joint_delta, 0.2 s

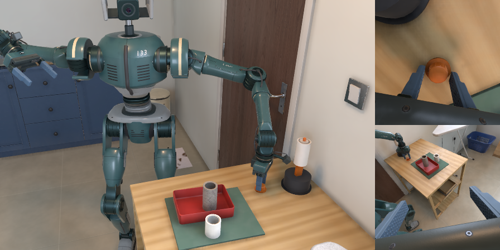R joints 73 103 -48 125 -36 64 -47, 335 -267 457, 35 75 -56, 93 -36 10, 110. L joints 26 78 -52 81 -98 63 63, 361 546 26, 0 0 -100, 88 -47 0, 44. Torso joints 426. Base. Camera 1453 278 859, -89 -2 -46, -2 100 0

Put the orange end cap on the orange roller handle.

R501499502499500502502500 L516501481499503496501500 T499 B500500500
